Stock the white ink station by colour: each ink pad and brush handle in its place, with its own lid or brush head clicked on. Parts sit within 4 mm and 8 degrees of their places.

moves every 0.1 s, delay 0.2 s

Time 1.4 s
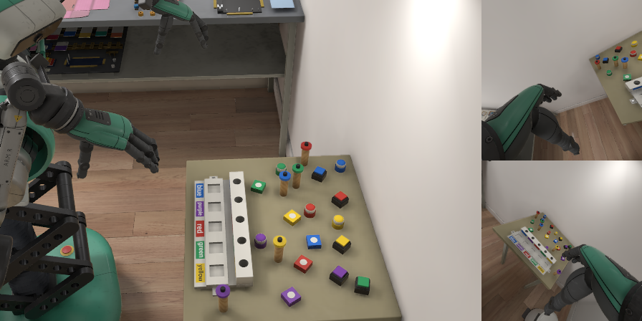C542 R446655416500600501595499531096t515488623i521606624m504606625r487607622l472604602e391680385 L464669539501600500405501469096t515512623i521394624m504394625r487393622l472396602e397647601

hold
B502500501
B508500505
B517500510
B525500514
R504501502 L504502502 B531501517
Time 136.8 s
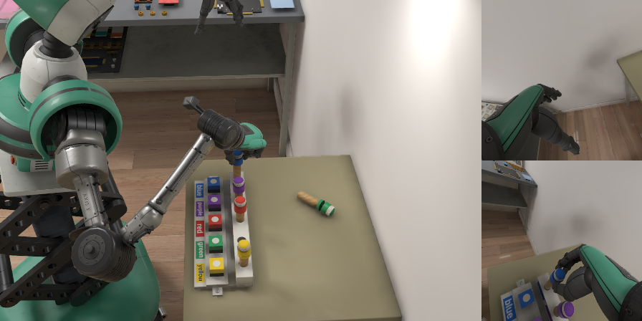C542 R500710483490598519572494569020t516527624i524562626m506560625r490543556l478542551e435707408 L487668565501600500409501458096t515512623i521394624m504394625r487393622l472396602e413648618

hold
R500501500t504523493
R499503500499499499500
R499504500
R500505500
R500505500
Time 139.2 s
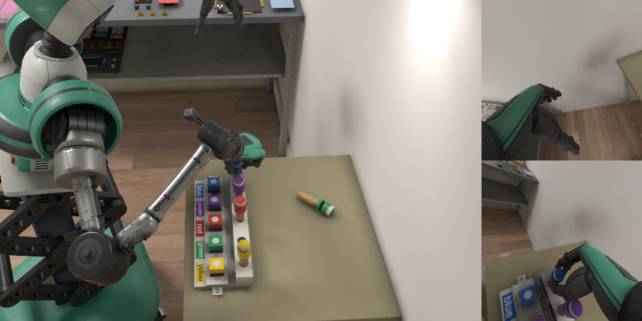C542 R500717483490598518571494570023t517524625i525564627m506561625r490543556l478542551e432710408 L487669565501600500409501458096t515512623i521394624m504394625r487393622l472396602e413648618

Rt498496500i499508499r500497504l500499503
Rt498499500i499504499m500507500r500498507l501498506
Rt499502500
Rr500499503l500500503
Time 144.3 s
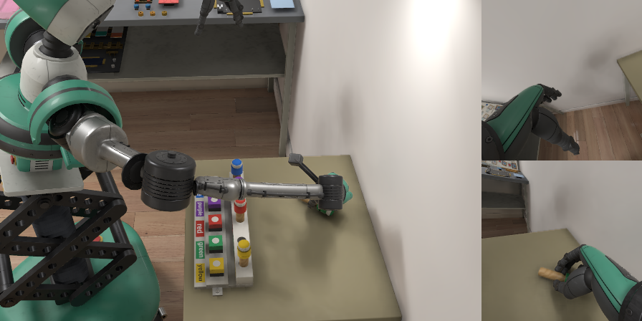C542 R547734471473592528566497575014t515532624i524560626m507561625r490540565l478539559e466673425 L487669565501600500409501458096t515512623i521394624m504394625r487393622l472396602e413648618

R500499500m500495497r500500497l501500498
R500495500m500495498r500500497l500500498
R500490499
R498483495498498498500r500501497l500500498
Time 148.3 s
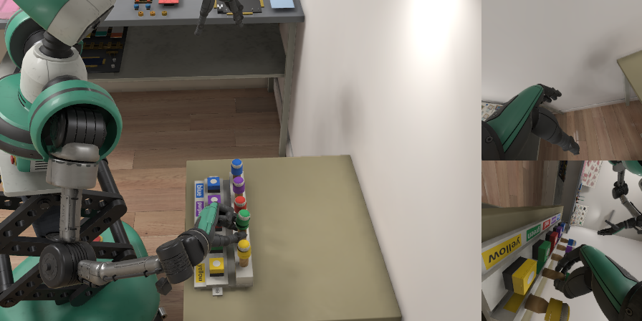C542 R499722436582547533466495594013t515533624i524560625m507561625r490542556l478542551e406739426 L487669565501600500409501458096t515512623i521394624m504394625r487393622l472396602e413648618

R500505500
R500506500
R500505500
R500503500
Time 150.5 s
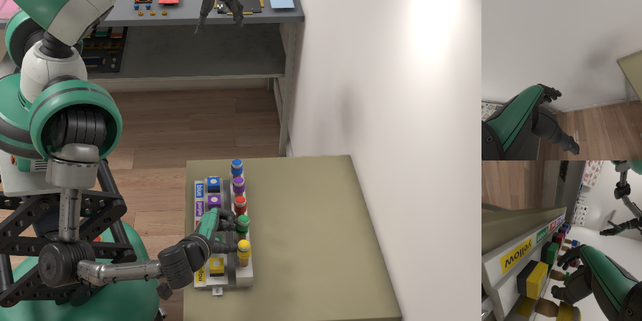C542 R500726436582547533466495594041t514519624i524574625m507574625r490540564l479538558e405740428 L487669565501600500409501458096t515512623i521394624m504394625r487393622l472396602e413648618

R493498498
R489497496l500501501
R485494494
R487485495e493495496
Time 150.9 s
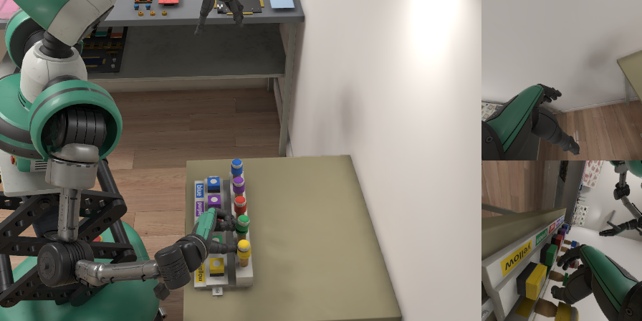C542 R498725435582547533466495594041t514519624i524574625m507574625r490540566l479539559e404740428 L487669565501600500409501458096t515512623i521394624m504394625r487393622l472396602e413648618

R493472498
R499464500500501501500
R501462501
R502471502498504503500
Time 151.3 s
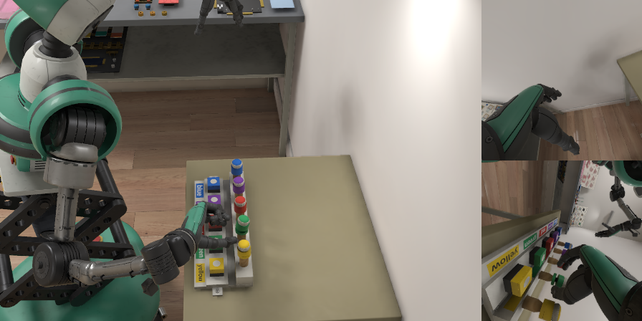C542 R493717433582547532466495594041t514519624i524574625m507574625r490540566l479539559e402738426 L487668565501600500409501458096t515512623i521394624m504394625r487393622l472396602e413648618

R502484503496509506500
R503493504495515510500
R505497505494520514500
R507498506494522517500
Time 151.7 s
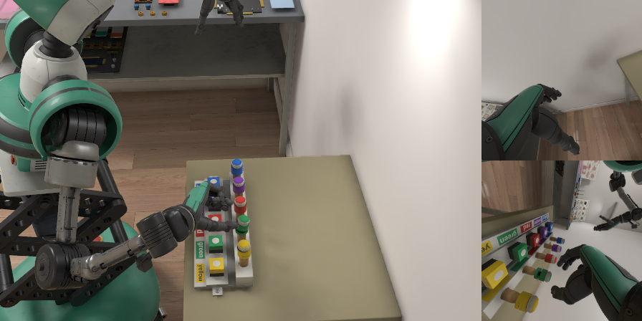C542 R494707434581554522476496597041t514519624i524574625m507574625r490540566l479539559e406733421 L487669565501600500409501458096t515512623i521394624m504394625r487393622l472396602e413648618

R507498506495524518500
R508498505497525519500e504473480
R508498504499525519500e510470480
R508498504501524518500e516471482
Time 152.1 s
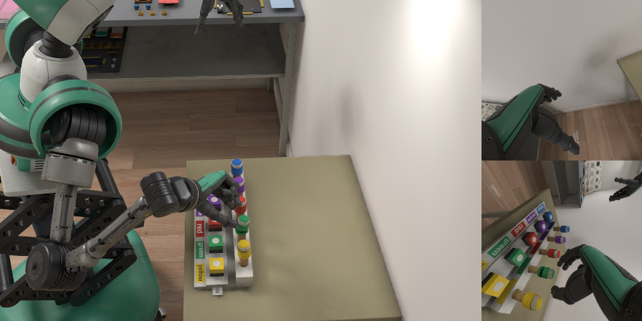C542 R497707435567574492509503600041t514519624i524574625m507574625r490540566l479539559e405726415 L487669565501600500409501458096t515512623i521394624m504394625r487393622l472396602e413648618

R508498504503525518500
R509499503504525518500
R509499502505525517500
R509500502507525517500
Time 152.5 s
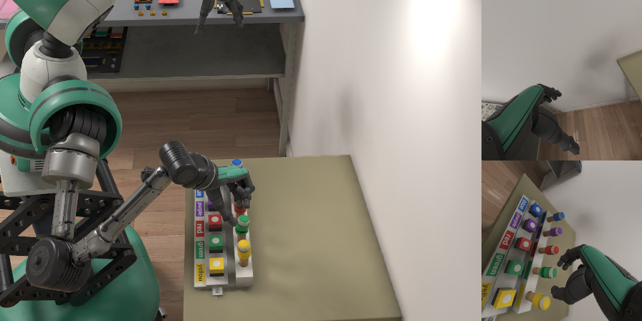C542 R499707436537589474543509590041t514519624i524574625m507574625r490540566l479539559e412714407 L487669565501600500409501457096t515512623i521394624m504394625r487393622l472396602e413648618

R509500502508526516500
R509500501509526515500
R508501500510525514500
R506502500509521511500
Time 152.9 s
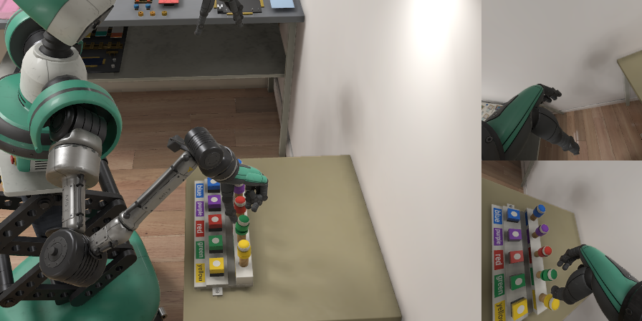C542 R502707437503597476570515570041t514519624i524574625m507574625r490540566l479539559e421704404 L487669565501600500409501458096t515512623i521394624m504394625r487393622l472396602e413648618

R504502500507516508500
R503503500505511505500
R501504500e498497499
R500504500501501500500
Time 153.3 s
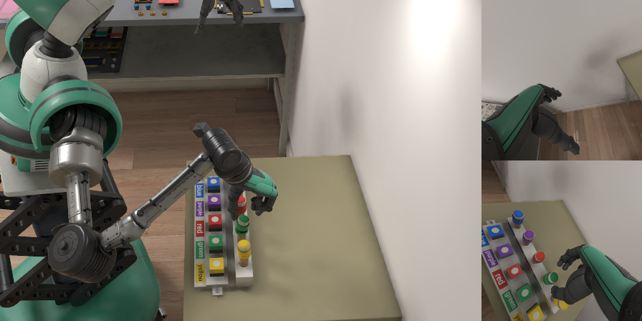C542 R504708438484598489584519551041t514519624i524574625m507574625r490540566l479539559e426700404 L487669565501600500409501458096t515512623i521394624m504394625r487393622l472396602e413648618

hold
hold
R500500500
R499503500
R497507499
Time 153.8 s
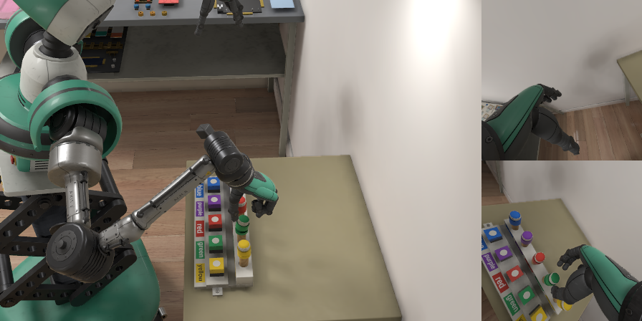C542 R504709438482598492585520548041t514519624i524574625m507574625r490540566l479539559e426699403 L487669565501600500409501458096t515512623i521394624m504394625r487393622l472396602e413648618

R496511498
R496514499
R497512499
R498508499
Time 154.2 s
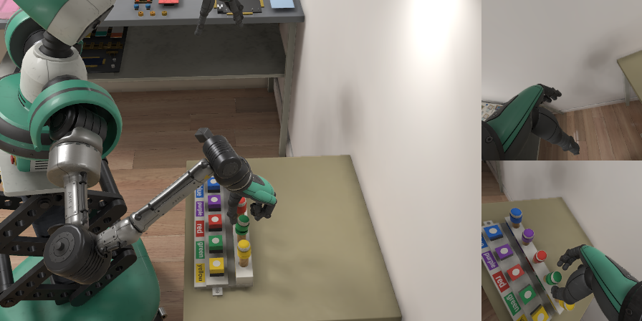C542 R503712437482598492585520548041t514519624i524574625m507574625r490540566l479539559e424701403 L487669565501600500409501458096t515512623i521394624m504394625r487393622l472396602e413648618

hold
hold
R500500500
hold
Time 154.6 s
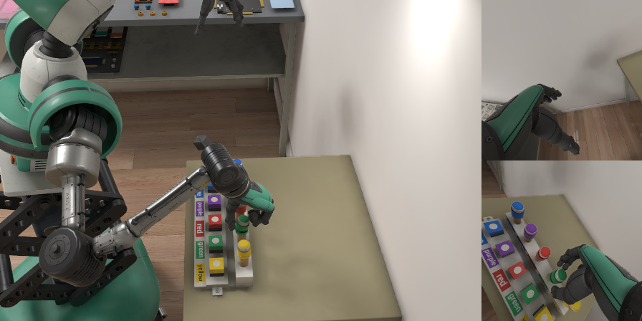C542 R502716437482598492585520548041t514519624i524574625m507574625r490540566l479539559e422703404 L487669565501600500409501458096t515512623i521394624m504394625r487393622l472396602e413648618

Rt501503500i500497500m500497500
Rt501505500i500495500m500495500
Ri500495500m500495500
Rt500504500i500495500m500495500
Rt500504500i500495500m500495500
Rt500504500i500495500m500495500
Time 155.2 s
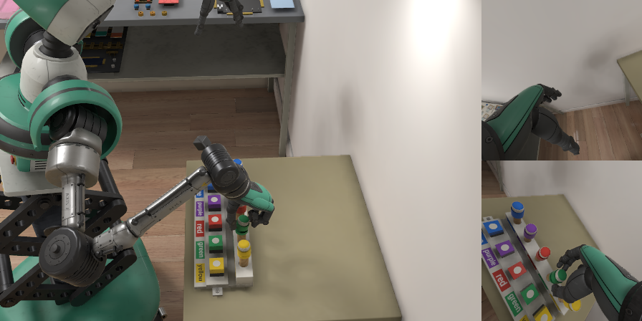C542 R502716437482598492585520548033t515522624i524570625m507570625r490540566l479539559e422703404 L487669565501600500409501458096t515512623i521394624m504394625r487393622l472396602e413648618

Rt500504500i500495500m500495500
Rt500499500i500494500m500495500
Rt500504499i499498499m500498499
Rt501513497i499495498m499496498r500500498l500500499
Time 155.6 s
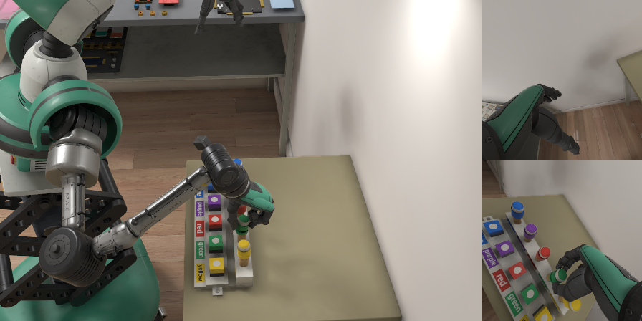C542 R502716437482598492585520548024t515526625i524565626m507565626r490540566l479539559e422703404 L487669565501600500409501458096t515512623i521394624m504394625r487393622l472396602e413648618

Rt502522494i498493498m499494497r500500497l501500497
Rt502523493i499490497m499491496
Ri498488496m500490496r500500497l501501497
Rr500500497
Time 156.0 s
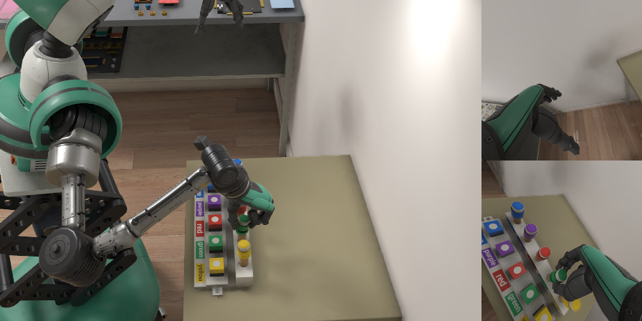C542 R502716437482598492585520548021t515528624i524564625m506563625r490540565l479539558e422703404 L487669565501600500409501458096t515512623i521394624m504394625r487393622l472396602e413648618

Rl500500498
Rr500500497l500500498
hold
Rr500501497l500501498
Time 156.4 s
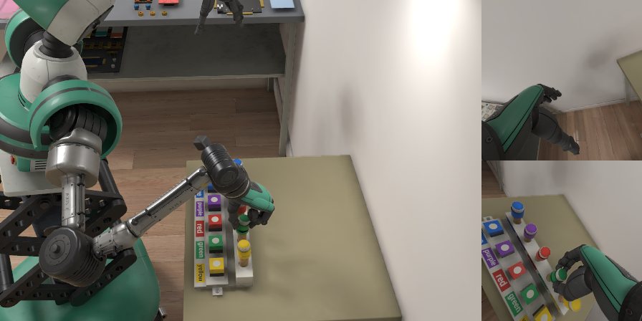C542 R502716437482598492585520548020t515528624i524563625m506563625r490540561l479540555e422703404 L487669565501600500409501458096t515512623i521394624m504394625r487393622l472396602e413648618

hold
hold
R499499500502500496500t502523493i498488496m500489496r500501498l500501499
R498499499504500492500t502523492i498487496
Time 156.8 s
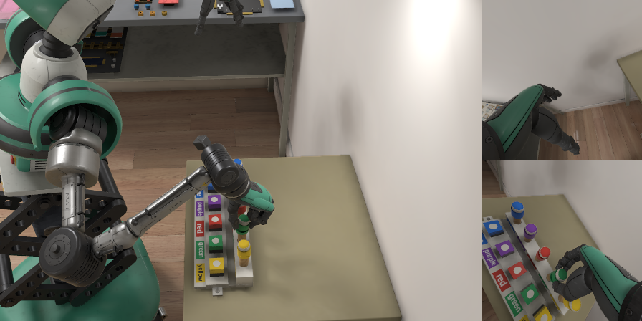C542 R502716437482598492585520548020t515528624i524563625m506563625r490541558l479541552e422703404 L487669565501600500409501458096t515512623i521394624m504394625r487393622l472396602e413648618

R497499498504500491500l500501499
R497500499504500491500m499489495r499501499
R498500499504500491500
R498500499504500491500
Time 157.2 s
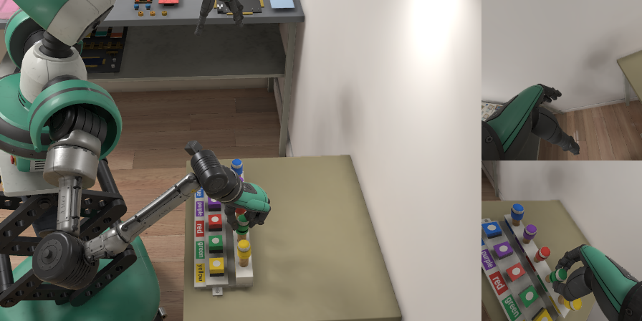C542 R502716437492600497587508549020t515528624i524563625m507563625r490542556l478542551e417707404 L487669565501600500409501458096t515512623i521394624m504394625r487393622l472396602e413648618

R499502499503500495500
R499504499
R500504499
R500504500500500500500
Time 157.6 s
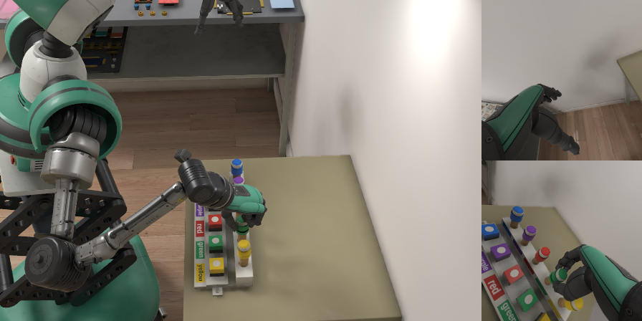C542 R502717436502600502587497549019t515528624i524563625m506562625r490542556l478542551e412712406 L487668565501600500409501458096t515512623i521394624m504394625r487393622l472396602e413648618

hold
hold
R500507499t502527490i498485495m500488495r500501500
R500511498t503532487i497482493m499485493
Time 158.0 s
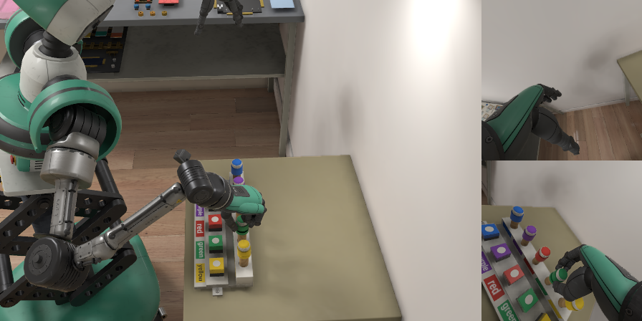C542 R502717436503600502587497549019t515528624i524563625m506562625r490542556l478542551e411713407 L487669565501600500409501458096t515512623i521394624m504394625r487393622l472396602e413648618

R500514498t503533486
R500516498
R500515498i497483494
hold
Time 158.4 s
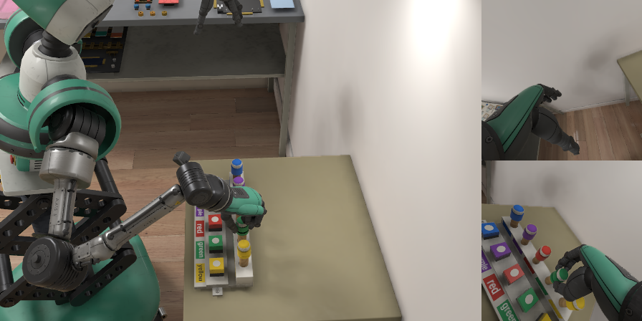C542 R502718436504600502587496549018t514529624i524562625m505562624r490543556l478542551e410713407 L486668565501600500409501458096t515512623i521394624m504394625r487393622l472396602e413648618

R501514498
hold
R500511498t504532488i497484495
R500506499t504529489i497486495m501488496e498497499
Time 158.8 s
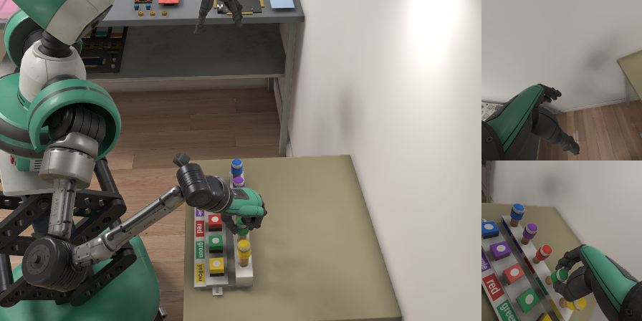C542 R502718436504600502587496549018t514528624i524562625m505561623r490543556l478542551e410714407 L487669565501600500409501458096t515512623i521394624m504394625r487393622l472396602e413648618

R500500500t503527491i498487496m501489497
R500500501t503525492i498488496
R500500501t503521493i498489496m500490496
Rt503521494i498490497
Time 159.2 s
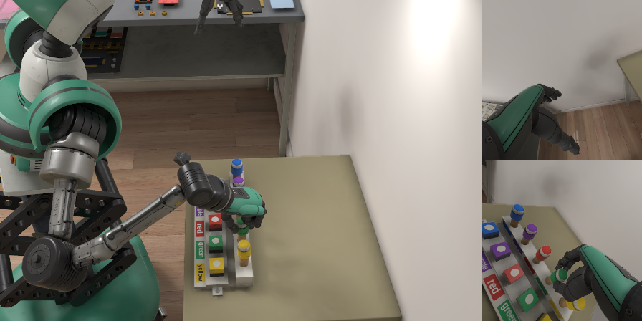C542 R502718436503600502587497549019t514528624i524563625m506562625r490543556l478542551e410713407 L487669565501600500409501458096t515512623i521394624m504394625r487393622l472396602e413648618

hold
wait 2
Rt501511497i499495498m500495498
R500500500t500500499i499500500m500499500
R500499500t500499500i500501500m500501500
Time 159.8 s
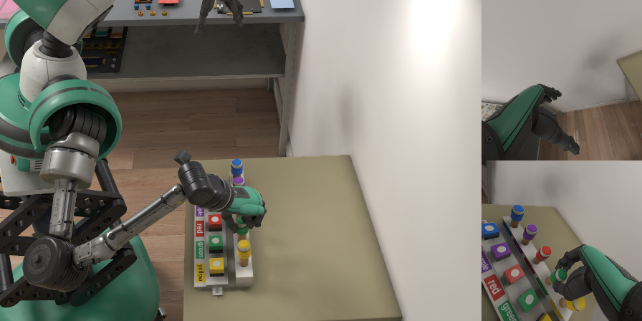C542 R502718437502600502587497549020t515528624i524563625m506562625r490543556l478542551e411713407 L487668565501600500409501458096t515512623i521394624m504394625r487393622l472396602e413648618

Rt500499500i500502500m500502500
R500498500t500499500i500502500m500502500
R500496500t500498500i500503500m500503500
R500491500t500493500i500509500m500510500r500498503l501498502
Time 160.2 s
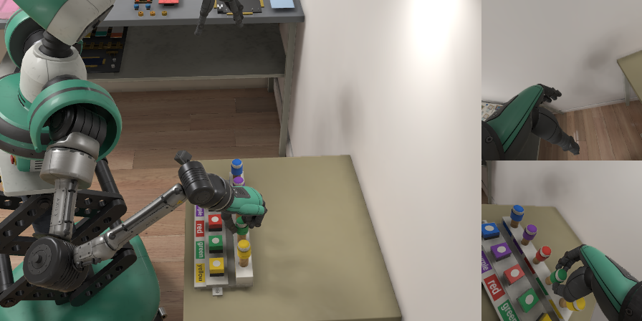C542 R502718437502600502587497549024t515525624i524565625m506564625r490543556l478542551e411713407 L487669565501600500409501458096t515512623i521394624m504394625r487393622l472396602e413648618

R500485500t500489500i500513500m500514500r500499503l500499502
R500476500t500488500i500513500m500514500r500498507l501498506
R500470500t500492500l500500504
R499470500r500500504l500499502
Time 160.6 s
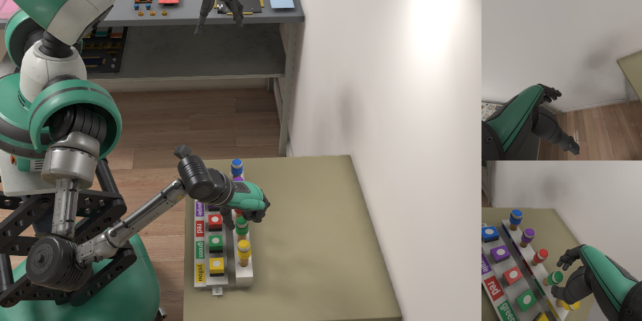C542 R502714436502600502587497549039t515519624i524573626m506573625r490542558l478541553e412711406 L487669565501600500409501458096t515512623i521394624m504394625r487393622l472396602e413648618

R499475500r500500502l500500502
R500483500r500500502
R500490500
R500496500l501500501
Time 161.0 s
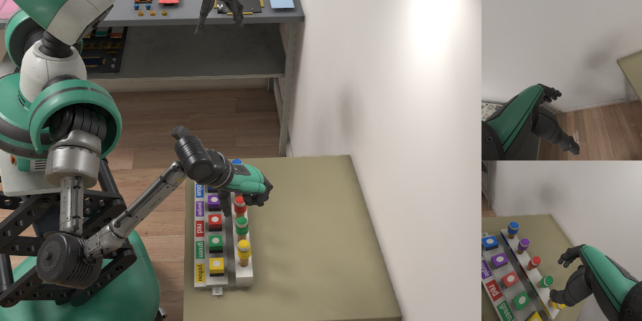C542 R502701437502600502587497549055t514511624i524581626m507582625r490541564l478540557e419708405 L487669565501600500409501458096t515512623i521394624m504394625r487393622l472396602e413648618

R500498500r500499501
Rl500500501
hold
hold
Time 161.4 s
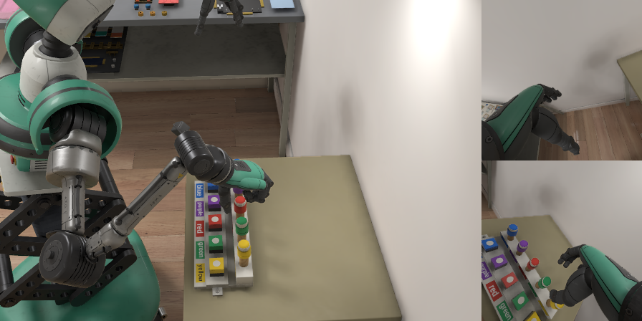C542 R502699437502600502587497549055t514511624i524581626m507582625r490540566l479540559e420706405 L487669565501600500409501458096t515512623i521394624m504394625r487393622l472396602e413648618

Rl501499501
hold
hold
hold
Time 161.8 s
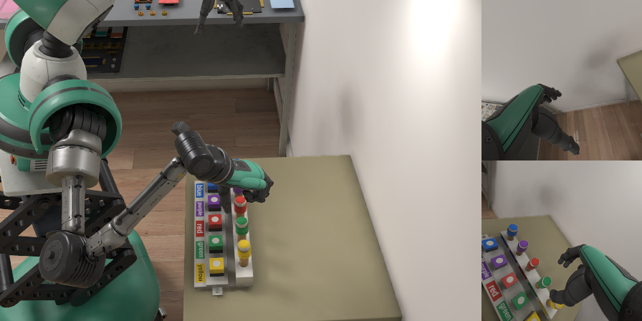C542 R502699437502600502587497549055t514511624i524581626m507582625r490540566l478539559e420706405 L487669565501600500409501458096t515512623i521394624m504394625r487393622l472396602e413648618

hold
hold
hold
hold
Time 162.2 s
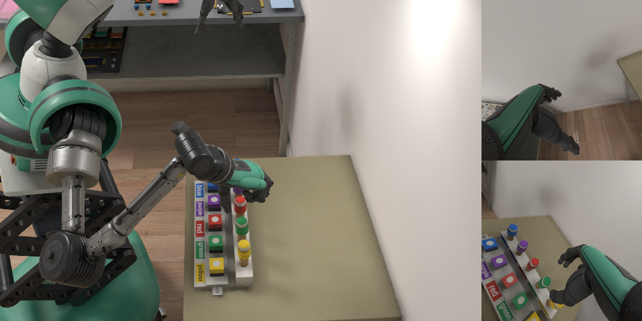C542 R502699437502600502587497549055t514511624i524581626m507582625r490540566l479539560e420706405 L487669565501600500409501458096t515512623i521394624m504394625r487393622l472396602e413648618

done
